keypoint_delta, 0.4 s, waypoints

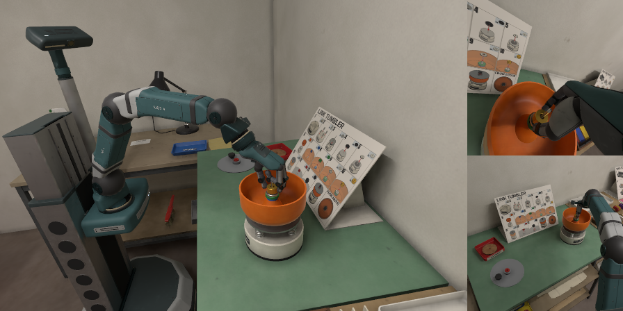R 73 385 580, 7 99 10, 83 0 -56, 16, tips 14 26 124, 15 69 125, 7 45 69. Camera 575, -4 44 90, 100 8 0

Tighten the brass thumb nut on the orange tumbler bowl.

R500500500503500497496500502t484504500i516496500m500500500
